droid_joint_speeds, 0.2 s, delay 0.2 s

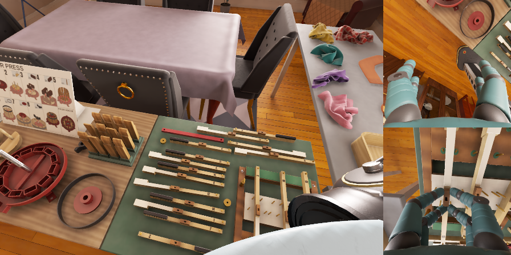R joints 28 114 -107 130 40 -22 -12, 88 -438 88, -3 1 -100, 53 85 -1, 7, tips 19 -12 130, 19 12 130, -19 6 129, -19 -7 129. L joints 114 98 -99 124 -85 104 -64, 338 407 371, 0 0 -100, 0 -100 0, 112, tips 19 66 131, 19 -66 131, -19 -66 131, -19 66 131. Torso joints 837. Base. Camera 119 -31 730, 56 -25 -79, -41 -91 0

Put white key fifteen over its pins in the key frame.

[0.07, -0.16, -0.10, -0.13, -0.13, 0.00, 0.14, 1.00, 0.000, 0.000, 0.000, 0.000, 0.000, 0.000, 0.000, 0.000, 0.000, 0.000, 0.000, 0.000, 0.00, 0.00, 0.00, 0.00, 0.00, 0.00, 0.00, 0.00, 0.000, 0.000, 0.000, 0.000, 0.000, 0.000, 0.000, 0.000, 0.000, 0.000, 0.000, 0.000, 0.000, 0.000, 0.000, 0.00]
